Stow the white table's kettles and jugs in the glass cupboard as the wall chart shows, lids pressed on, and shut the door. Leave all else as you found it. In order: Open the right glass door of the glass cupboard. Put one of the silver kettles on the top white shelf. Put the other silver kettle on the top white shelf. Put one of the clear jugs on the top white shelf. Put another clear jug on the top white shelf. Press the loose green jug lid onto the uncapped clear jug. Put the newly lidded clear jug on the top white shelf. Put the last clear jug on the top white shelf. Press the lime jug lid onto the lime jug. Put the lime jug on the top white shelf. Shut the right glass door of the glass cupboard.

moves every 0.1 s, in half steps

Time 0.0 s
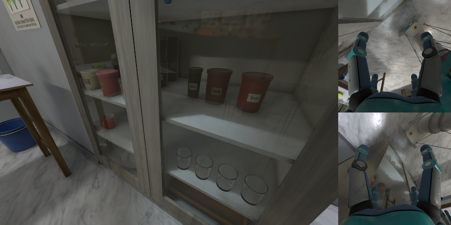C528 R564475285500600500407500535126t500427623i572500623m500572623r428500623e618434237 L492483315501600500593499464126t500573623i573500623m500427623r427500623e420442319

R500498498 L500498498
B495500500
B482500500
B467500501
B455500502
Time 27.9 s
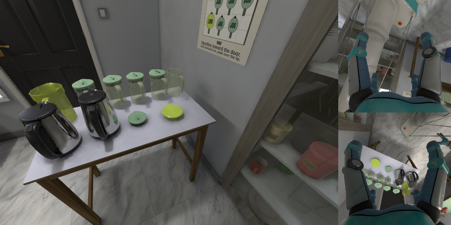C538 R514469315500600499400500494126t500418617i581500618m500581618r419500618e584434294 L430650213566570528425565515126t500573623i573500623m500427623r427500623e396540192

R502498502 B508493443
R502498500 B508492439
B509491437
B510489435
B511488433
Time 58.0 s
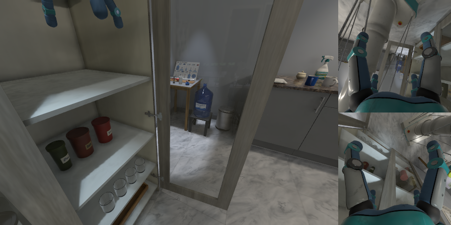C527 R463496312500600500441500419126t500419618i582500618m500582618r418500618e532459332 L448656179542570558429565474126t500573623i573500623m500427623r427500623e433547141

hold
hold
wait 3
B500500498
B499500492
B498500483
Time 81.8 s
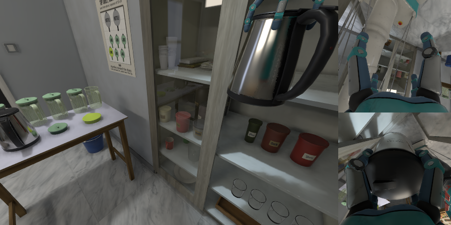C527 R566488348500600500443500418109t500437624i560500623m500560623r438500623e622442303 L449648176542570558429565473126t500573623i573500623m500427623r427500623e432539140

R500496504i439506483r562506484 B539499450
Ri439506482r562506484 L500498500 B546498441
Ri439506482r562507484 B552496433
R500496502i439506482r561507484 L498498504 B557495428
Ri439506482r561507484 B563495426
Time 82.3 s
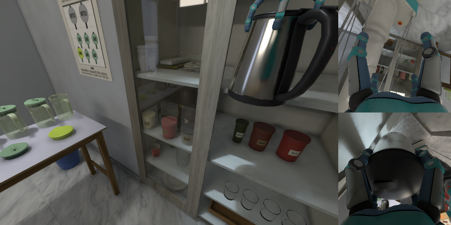C528 R565489349500600500442500419109t500437624i560500623m500560623r438500623e620443302 L444650180543570557428565474126t500573623i573500623m500427623r427500623e427540142

Ri439507482r562507484 B567494423
Ri439507483r561507484 B570493420
Ri439507482r562507484 B572492420
Ri439507482r561507484 B573491422
Ri439507483r561507484 B572490426
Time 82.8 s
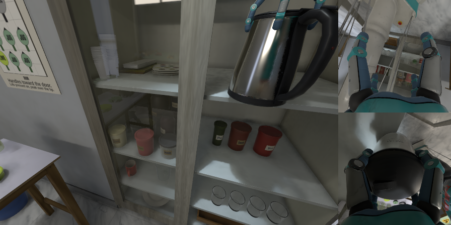C528 R567492349500600500441500419109t500437624i560500623m500560623r438500623e622446301 L445653181543570557428565475126t500573623i573500623m500427623r427500623e428544143

Ri439507483r561507484 B572489432
Ri439507483r561507484 B571489442
Ri439507482r561507484 B568489450
Ri439507482r561507484 B564490453
Ri439507482r561507484 B560489458
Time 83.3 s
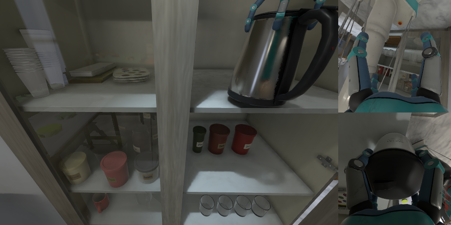C528 R565494348500600500444500417109t500437624i560500623m500560623r438500623e622448302 L449654176541570558429565472126t500573623i573500623m500427623r427500623e430545141

R500492496i439507483r561507484 L502498496 B555488466
R500496502t500537499i439507482r561507484 B549488471
Ri439507482r561507484 B542488476
Ri439507482r561507484 B535488484
R497492494i439507483r561507484 L501498494 B527487494
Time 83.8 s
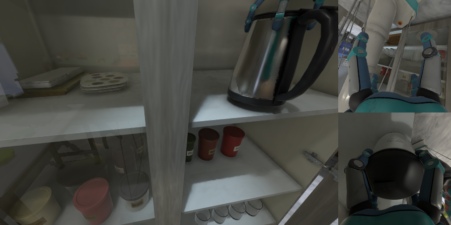C528 R569490350500600500444500417109t500437624i560500623m500560623r438500623e626444304 L453650178541570558429565472126t500573623i573500623m500427623r427500623e438541139

Ri439507482r561507484 B519486502
R502494498i439507482r561507484 B510486509
Ri439507482r561507484
Ri439507483m501436480r561507484
Ri439507482r561508484
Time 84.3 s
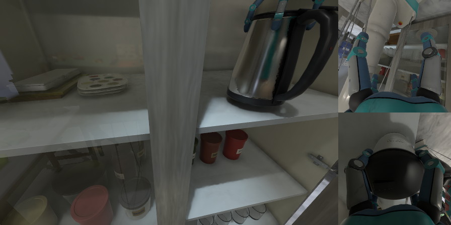C528 R564491348500600500444500417109t500437624i560500623m500560623r438500623e622446303 L450652175541570558429565472126t500573623i573500623m500427623r427500623e434542137

Ri439507482m501437480r561508484
Ri439507482m501437481r561508484
Ri439507482r561508484
Ri439507482m501437480r561508484
Ri439508482r561508484
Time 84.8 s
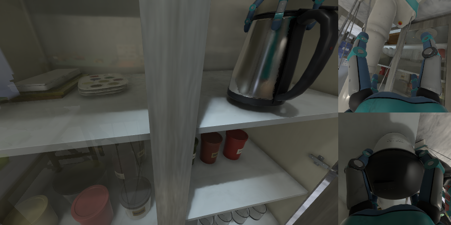C528 R565491349500600500444500417109t500437624i560500623m500560623r438500623e622446303 L449652176541570558429565472126t500573623i573500623m500427623r427500623e434542137

Ri439508482r561508484
Ri439508482r561508484
R504494506i439508482r561508484 B500500500
R516494524i439508482r561508484
R527496550i439508482r561508484
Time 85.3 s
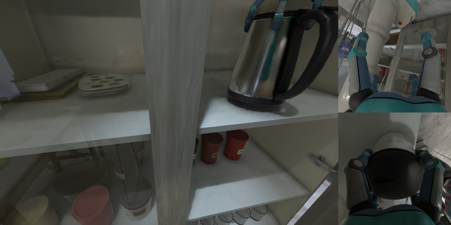C528 R566491351500600500444500417109t500437624i560500623m500560623r438500623e621446304 L449652176541570559429565472126t500573623i573500623m500427623r427500623e434542138

R541494566t500536499i439508482r561508484
R549492572i439508482r561508484
R543494582i439508482r561508484
R527496588i439508482r561508484
R511496588i439508482r561508484 L498498502
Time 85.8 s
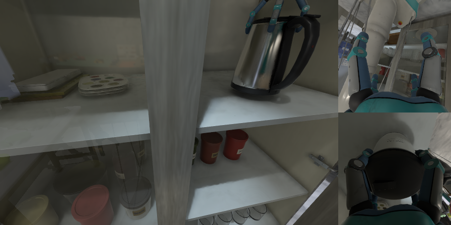C528 R576492372500600500444499417109t500437624i560500623m500560623r438500623e616451312 L449652176541570558429565472126t500573623i573500623m500427623r427500623e434542137

R501496584i439508482r561508484
R493496582i439508482r561508484
R485496580i439508482r561508484
R483498576i439508482r561508484
R483498566i439508482r561508484
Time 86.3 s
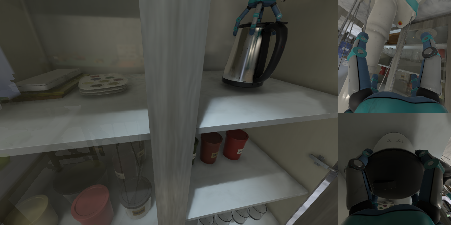C528 R575493394500600499444499417109t500437624i560500623m500560623r438500623e599459328 L449652176541570558429565472126t500573623i573500623m500427623r427500623e434542137

R488498550i439508482r561508484
R492500530i439508482r561508484
R498506514i439508482r561508484
R500510504i439508482r561508484
R500512500i439508482r561509484
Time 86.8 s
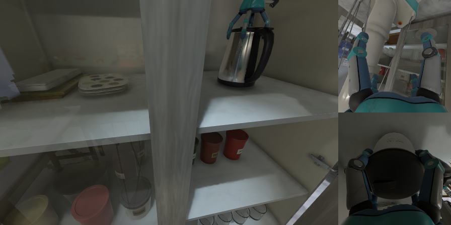C528 R573495402500600500444500417109t500437624i560500623m500560623r438500623e589460333 L449652176541570558429565472126t500573623i573500623m500427623r427500623e434542137

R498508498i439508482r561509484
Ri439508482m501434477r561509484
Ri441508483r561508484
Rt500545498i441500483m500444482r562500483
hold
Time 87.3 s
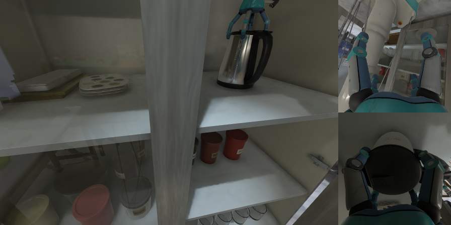C528 R573495402499600500444500417108t500433622i558500623m500553624r438500623e589460334 L449652177541570559429565472126t500573623i573500623m500427623r427500623e434543138

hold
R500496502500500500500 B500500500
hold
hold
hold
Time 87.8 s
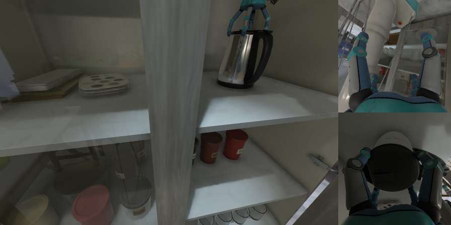C528 R573492402499600501444500417105t500433623i557500623m500552624r439500623e588459333 L449652176541570559429565472126t500573623i573500623m500427623r427500623e434542138

hold
R500518502t500526503i465500497m500468496r537500498
Rt500502501i497500501m500497501r504500501
Rt500499500i501500500m500501500r499500500
Rt500498500i502500500m500503500r498500500
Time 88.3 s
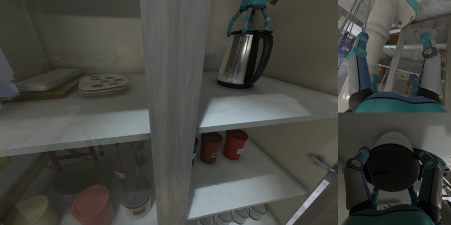C528 R573493402499600501444500417110t500430622i559500623m500553624r437500623e589459334 L449652176541570559429565472126t500573623i573500623m500427623r427500623e434543138

Rt500498500i503500500m500503500r497500500
Rt500497500i507500500m500510500r494500500
R500500498t500491497i517500498m500522497r485500497
Rt500488493i521500494m500526493r482500494
Rt500489494i515500495m500518494r489500496
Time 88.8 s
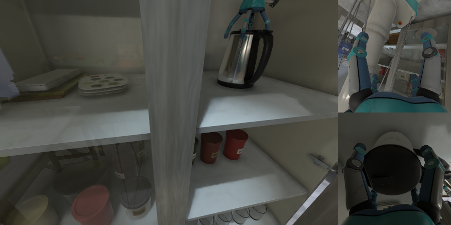C528 R573495402499600500444500417126t500421619i575500621m500574622r423500621e589460333 L449652176541570558429565472126t500573623i573500623m500427623r427500623e434542137

Rt500496498m500508496
Rt500501501r499500499
hold
hold
hold
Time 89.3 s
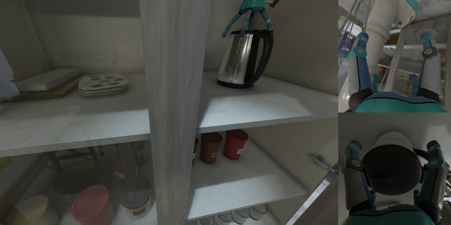C528 R573495402499600500444500417126t500418617i582500618m500582618r419500618e589460333 L449652176541570558429565472126t500573623i573500623m500427623r427500623e434542137

R500496498502500500500
R500494496510500500500
R502486492516500502500
R504474490520500504500
R502468488520500504500
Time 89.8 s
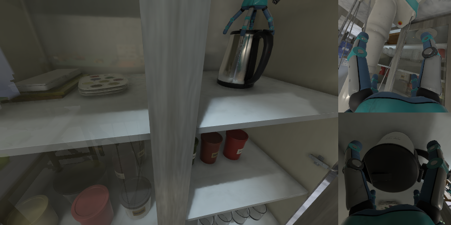C528 R573492401498599511444508418126t500418618i582500618m500582618r418500618e597460329 L449652176541570558429565472126t500573623i573500623m500427623r427500623e434542137

R502474484522500504500
R504484478524500504500
R508492466530500506500
R508496458534500508500
R506496454536498508500
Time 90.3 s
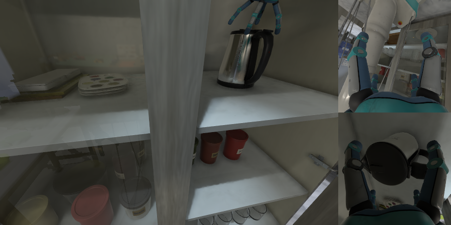C528 R575489395494593535442526422126t500418618i582500618m500582618r418500618e615454315 L449652176541570558429565472126t500573623i573500623m500427623r427500623e434542137

R504504456536498506500t500501501i497500501m500499501r501500500
R502518460536498506500t500510505i485500507m500486506r513500506
R504530464538498508500t500503502i496500502m500497502r502500501
R506534466538498508500t500504502i497500502m500495503r502500502
R504534468536498508500t500508502i495500501m500493501r506500502
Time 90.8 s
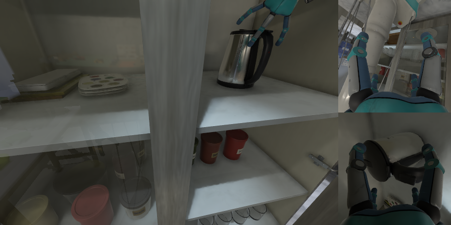C528 R577494385489575565441548435126t500423621i575500622m500576621r423500620e624438293 L449652176541570558429565472126t500573623i573500623m500427623r427500623e434542137

R500532472532498508500i497500502m500496502r509500503
R500532476528500508500t500508502i495500502m500494502r510500503e512502478
R502534484528500508500t500506501i493500501m500493501r508500501e520524490
R502536490528500506500t500503500i495500500m500494500e520534500
R502540492528500506500t500502500i496500500m500496500r505500500e514536512
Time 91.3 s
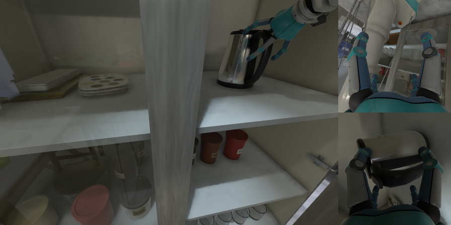C528 R577503380485554583438560450117t500435623i567500624m500566624r435500623e627439287 L449652176541570559429565472126t500573623i573500623m500427623r427500623e434543137

R500546496530500506500t500501500i496500500m500496500r504500500e510540524
R500550498532500506500t500502500i496500500m500496500r505500500
R500554500534500506500t500503500i496500500m500496500r504500500
R500552500532498506500t500503500i496500500m500496500r504500500
R496540506526498506500t500503500i496500500m500496500r503500500
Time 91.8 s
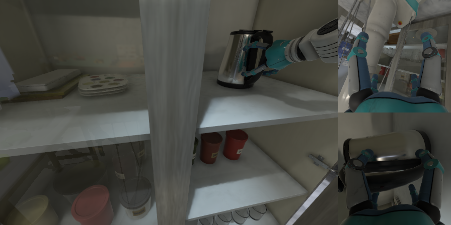C528 R577516380483530594435568466110t500438623i562500624m500561623r440500623e627449298 L449652176541570558429565472126t500573623i573500623m500427623r427500623e434543138

R494528516518500504500t500503500i496500500
R498514530510500502500t500503500
R502506542i495500501m500495501r506500501
R507500556t500511501i483500501m500482501r518500501
R511498568t500500499i501500500m500501500r498500500
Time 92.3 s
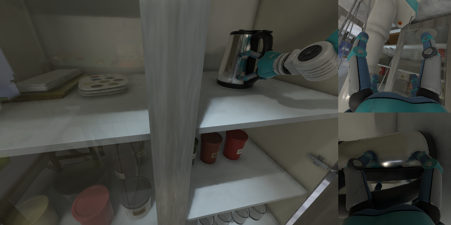C528 R577521389481519596433569474098t500442623i554500624m500554624r446500624e623455307 L449652176541570559429565472126t500573623i573500623m500427623r427500623e434543138

R515498578t500499500i504500499m500505499
R517498580r491500499
R517498580t500497500i505500499m500506499r494500499
R517498578t500498500i503500500r496500500
R517498576i502500500m500502500r498500500
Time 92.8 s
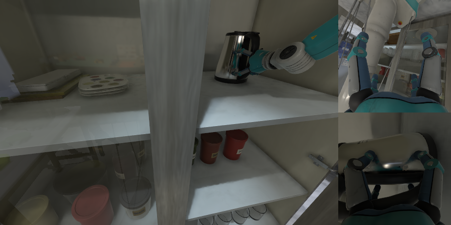C528 R581521409481518596433569474105t500441623i558500623m500559623r438500623e618459314 L449652176541570559429565472126t500573623i573500623m500427623r427500623e434543138

R517498578
R517498578t500499500i501500500m500502500
R517500578t500498500i502500500m500502500
R517500578
R517498578
